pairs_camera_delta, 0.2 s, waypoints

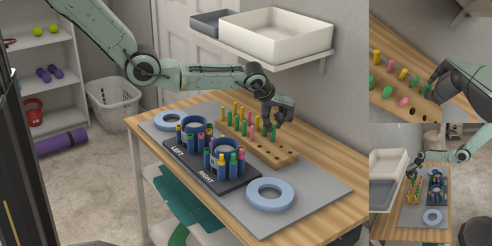R 314 10 1444, 4 86 51, 85 -29 43, 10, tips 19 36 149, 21 77 150, 8 53 90, -13 48 79. Base. Camera 857, -4 -86 -51

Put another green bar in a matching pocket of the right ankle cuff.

position x=+0 y=+1 z=+0 grip=-1 thumb thumb_x=+0 thumb_y=+2 thumb_z=+0 index index_x=+0 index_y=-1 index_z=+0 middle middle_x=+0 middle_y=+0 middle_z=+0 ring ring_x=+0 ring_y=+0 ring_z=+0 | base forward=+0 left=+0 turn_left=+0.0
